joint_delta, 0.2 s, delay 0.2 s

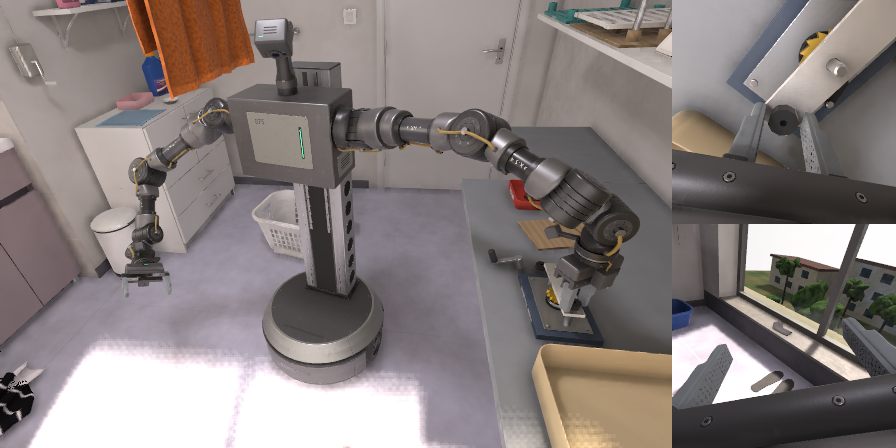R joints 35 56 -87 80 30 35 -142, 538 -302 707, 60 80 -7, 74 -52 41, 110. L joints -57 120 -3 37 -56 59 114, 371 829 905, 0 0 -100, -67 74 0, 35. Torso joints 631. Base. Camera 1077 644 1514, -74 -37 -56, -41 91 -7

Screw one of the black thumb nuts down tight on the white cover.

L499500500499500501501465 B500500500
